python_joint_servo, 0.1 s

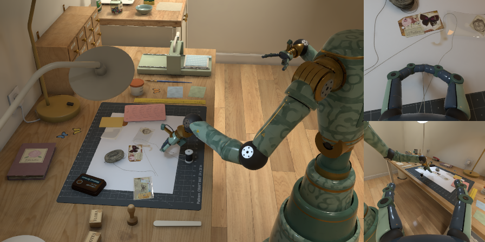R joints 21 27 -6 110 111 -79 23, 355 -65 245, -2 100 -7, 98 3 17, 83, tips 0 -50 96, 0 49 97. L joints 8 42 -1 90 17 -59 132, 429 427 36, 55 36 -75, 56 -83 1, 0, tips 0 4 85, 0 -3 86. Torso joints 358. Camera -513 1136 940, 63 -54 -56, -65 -76 0
right.servo_j([0.371, 0.465, -0.101, 1.926, 1.934, -1.384, 0.398])
right.gripper.move(0.083)
right.move_thumb(0.000, -0.050, 0.096)
right.move_index(0.000, 0.049, 0.097)
left.servo_j([0.144, 0.740, -0.019, 1.573, 0.299, -1.032, 2.297])
left.gripper.move(0.000)
left.move_thumb(0.000, 0.004, 0.085)
left.move_index(0.000, -0.003, 0.086)
torso.move(0.358)

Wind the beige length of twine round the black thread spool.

left.servo_j([0.094, 0.807, 0.008, 1.542, 0.310, -1.036, 2.242])
left.move_thumb(0.000, -0.001, 0.082)
left.move_index(0.000, 0.005, 0.081)
